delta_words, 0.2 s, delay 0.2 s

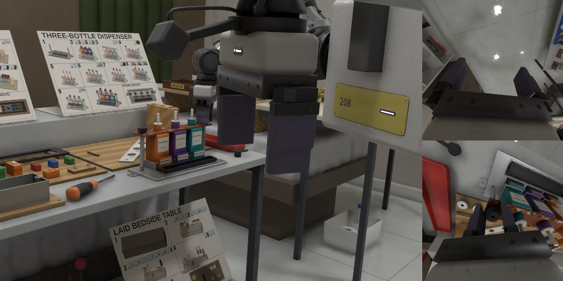R -10 272 1452, 0 100 0, -22 0 -98, 32. L 50 106 444, 0 100 0, -38 0 93, 94. Base. Camera 400, 1 23 97, 100 -4 0

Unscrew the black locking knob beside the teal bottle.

R right 0 cw 53 L right 0 B500500500
